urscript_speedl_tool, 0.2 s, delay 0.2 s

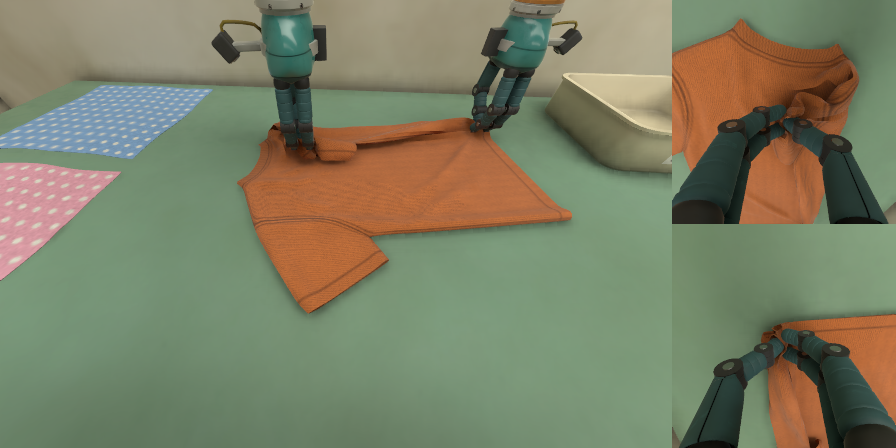R 260 204 422, 0 100 1, 8 1 -100, 0, tips 0 -9 146, 12 5 147, -12 5 147. L -53 189 340, 0 100 3, -6 -3 100, 0, tips 0 7 146, 12 -6 147, -12 -5 148. Base. Head 0 49. Camera 235, 0 75 66, 100 0 0

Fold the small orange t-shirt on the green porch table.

speedl(in_tool([0.000, 0.000, 0.000, 0.00, 0.00, 0.00]), a=5) # right
rq_move(255) # right
set_thumb([0.000, 0.000, 0.000]) # right
set_index([0.000, 0.000, 0.000]) # right
set_middle([0.000, 0.000, 0.000]) # right
speedl(in_tool([-0.003, -0.010, 0.011, 0.02, 0.00, 0.00]), a=5) # left
rq_move(255) # left
set_thumb([0.000, 0.000, 0.000]) # left
set_index([0.000, 0.000, 0.000]) # left
set_middle([0.000, 0.000, 0.000]) # left
set_base([0.000, 0.000, 0.00])
set_head([0.00, 0.00])
